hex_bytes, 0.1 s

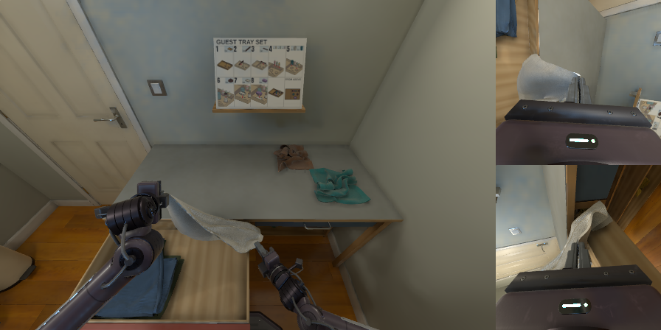R 41 703 267, -46 35 81, 17 94 -31, 3. L -292 446 333, -24 64 73, 0 -75 66, 3. Base. Head 0 43. Camera 1515, 0 68 73, 100 0 0

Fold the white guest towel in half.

8537827C97C8824831FFF7FB7F6801800800800FFF800800800800800
